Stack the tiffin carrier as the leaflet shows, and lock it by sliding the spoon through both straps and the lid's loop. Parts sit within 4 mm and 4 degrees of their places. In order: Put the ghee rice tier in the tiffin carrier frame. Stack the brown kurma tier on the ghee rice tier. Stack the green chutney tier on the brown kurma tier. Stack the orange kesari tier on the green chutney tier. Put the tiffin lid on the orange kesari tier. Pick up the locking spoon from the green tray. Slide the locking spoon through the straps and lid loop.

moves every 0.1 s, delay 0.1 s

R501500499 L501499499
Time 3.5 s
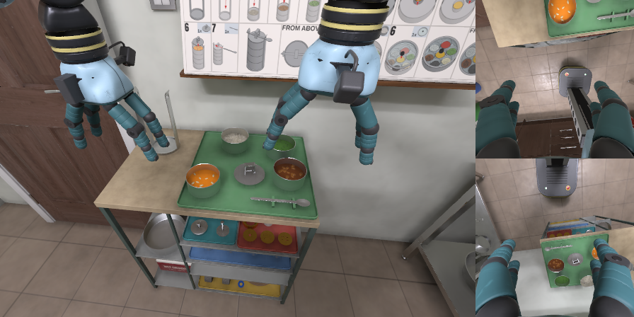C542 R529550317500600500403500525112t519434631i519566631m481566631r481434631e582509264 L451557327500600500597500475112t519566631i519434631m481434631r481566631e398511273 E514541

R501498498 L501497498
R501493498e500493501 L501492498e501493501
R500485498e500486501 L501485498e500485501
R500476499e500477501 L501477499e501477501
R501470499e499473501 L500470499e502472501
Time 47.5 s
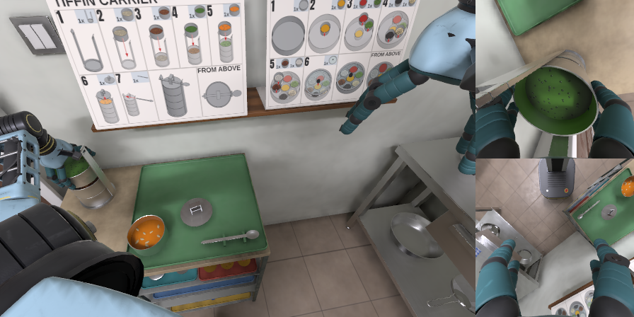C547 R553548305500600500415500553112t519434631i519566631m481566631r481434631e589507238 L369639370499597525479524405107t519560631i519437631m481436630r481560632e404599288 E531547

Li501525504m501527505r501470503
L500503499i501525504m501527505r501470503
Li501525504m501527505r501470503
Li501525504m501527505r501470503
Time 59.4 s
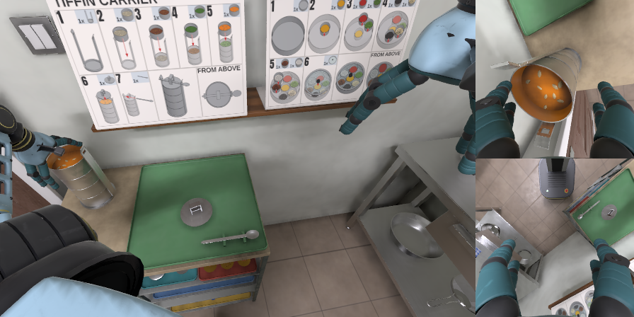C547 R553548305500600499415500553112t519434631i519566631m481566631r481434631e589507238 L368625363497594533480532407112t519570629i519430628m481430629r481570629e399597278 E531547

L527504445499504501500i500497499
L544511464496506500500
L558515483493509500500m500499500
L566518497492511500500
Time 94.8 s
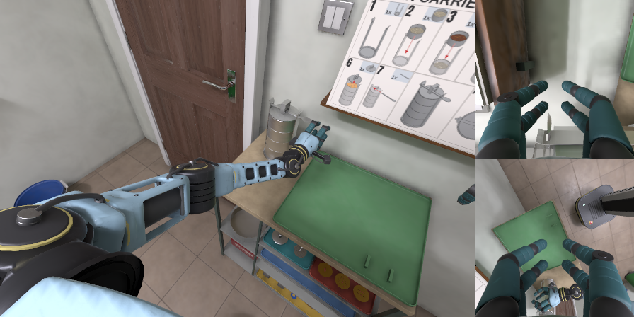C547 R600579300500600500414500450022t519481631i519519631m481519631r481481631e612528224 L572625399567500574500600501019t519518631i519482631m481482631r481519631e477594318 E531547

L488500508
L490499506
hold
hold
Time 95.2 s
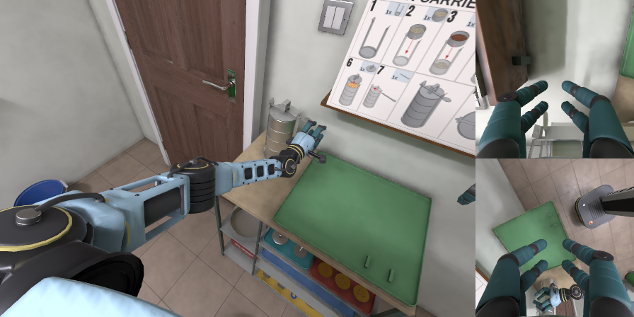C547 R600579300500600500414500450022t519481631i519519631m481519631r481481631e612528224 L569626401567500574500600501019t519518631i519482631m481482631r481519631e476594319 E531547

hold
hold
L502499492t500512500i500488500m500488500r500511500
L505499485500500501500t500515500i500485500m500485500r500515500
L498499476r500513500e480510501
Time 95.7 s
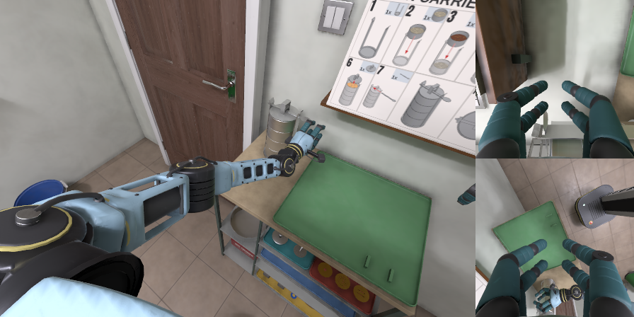C547 R600579300500600500414500450022t519481631i519519631m481519631r481481631e612528224 L569626402567500574500600501023t519520631i519481631m481480631r481520631e476594319 E531547

L487498469e463514503
L474499462e449516503
L467498457t500501500e445515501
L465498454i500499500e447512498
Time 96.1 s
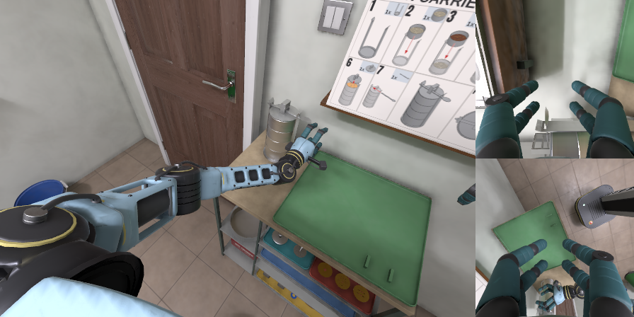C547 R600579300500600500414500450022t519481631i519519631m481519631r481481631e612528224 L567626393566501575499600500049t519532631i519468631m481468631r481532631e466598319 E531547

L467498456e453509496
L473499463e464506496
L480499472
L488499483
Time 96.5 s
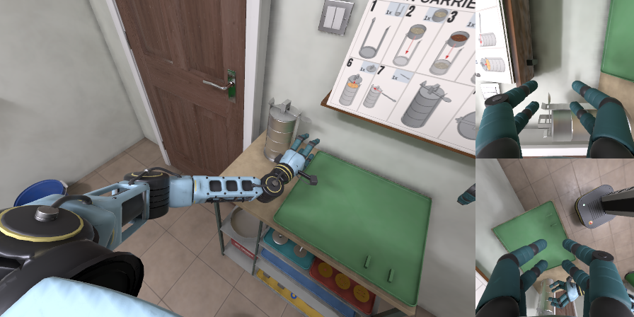C547 R600579300500600500414500450022t519481631i519519631m481519631r481481631e612528224 L556626379567501575498600500050t519533631i519467631m481467631r481533631e449601319 E531547

hold
hold
hold
hold
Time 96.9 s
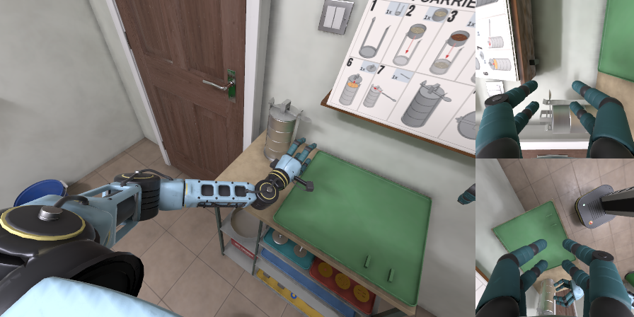C547 R600579300500600500414500450022t519481631i519519631m481519631r481481631e612528224 L554626375567501574499600500050t519533631i519467631m481467631r481533631e445602318 E531547

hold
hold
hold
L499500500
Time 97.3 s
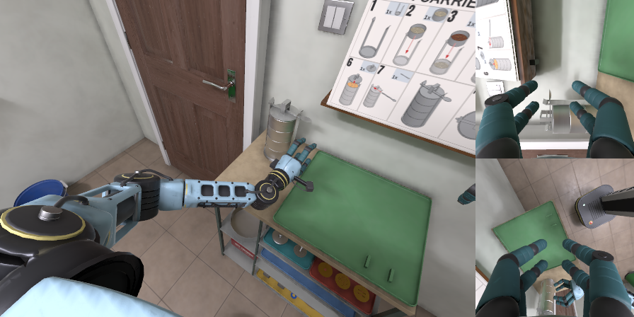C547 R600579300500600500414500450022t519481631i519519631m481519631r481481631e612528224 L553626375567501574499600500050t519533631i519467631m481467631r481533631e445602318 E531547

hold
L499500500
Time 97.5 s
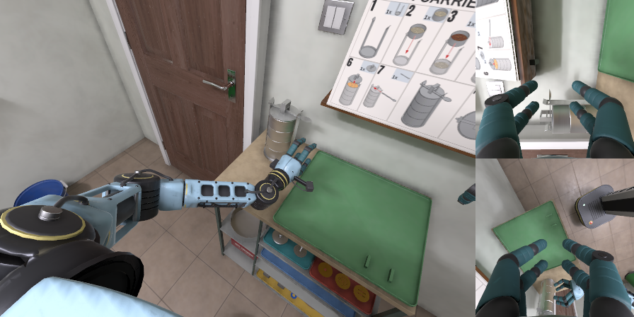C547 R600579300500600500414500450022t519481631i519519631m481519631r481481631e612528224 L553626375567501574499600500050t519533631i519467631m481467631r481533631e445602318 E531547

hold
hold
hold
hold
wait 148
done
